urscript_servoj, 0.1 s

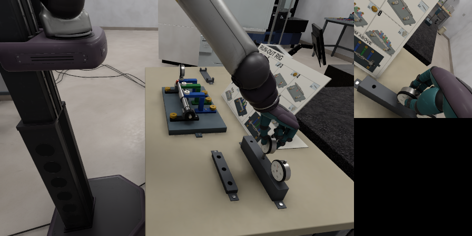R joints 50 65 15 72 36 17 -75, 598 -371 980, 0 0 -100, 100 -9 0, 14, tips 16 36 126, 21 67 128, 1 64 130, -10 40 66, -22 39 60. Torso joints 879. Base. Camera 241 -740 1331, 20 81 -55, 98 -22 4
servoj([0.8778, 1.1394, 0.2610, 1.2623, 0.6367, 0.3012, -1.3083])
rq_move(217)
set_thumb([0.016, 0.036, 0.126])
set_index([0.021, 0.067, 0.128])
set_middle([0.001, 0.064, 0.130])
set_ring([-0.010, 0.040, 0.066])
set_little([-0.022, 0.039, 0.060])
set_torso([0.879])
set_base([0.000, 0.000, 0.0000])

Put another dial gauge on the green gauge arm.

servoj([0.8593, 1.0442, 0.2305, 1.3109, 0.6313, 0.3407, -1.2565])
rq_move(254)
set_thumb([0.018, 0.071, 0.111])
set_index([0.021, 0.050, 0.123])
set_middle([0.004, 0.049, 0.125])
set_ring([-0.010, 0.040, 0.067])
set_little([-0.021, 0.039, 0.060])
